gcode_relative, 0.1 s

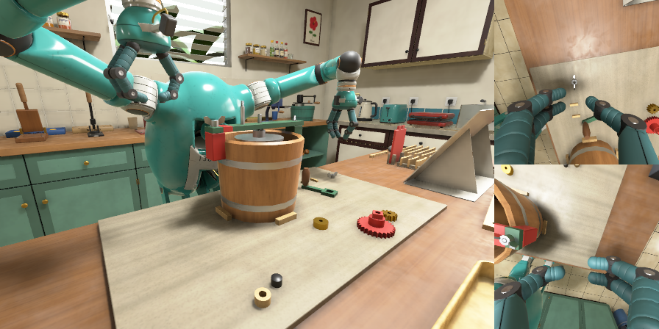R 431 -284 287, -2 -1 -100, 29 -96 0, 29, tips 0 -24 129, 12 22 131, -12 23 131. L 425 346 173, 1 0 -100, 97 -22 1, 28, tips 0 22 144, 12 -23 146, -12 -24 146. Base. Camera 889 -399 296, -78 56 -28, 59 81 0

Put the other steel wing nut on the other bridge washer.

T1 G91 G1 X0.0 Y0.0 Z0.0 A0.0 B0.0 C0.0 S29.3
T2 G91 G1 X-3.1 Y-2.6 Z-25.5 A-0.1 B0.0 C6.5 S29.1
T2 M100 (thumb) 0.0 5.8 1.4
T2 M100 (index) 0.0 -3.5 1.7
T2 M100 (middle) 0.0 -2.5 1.7
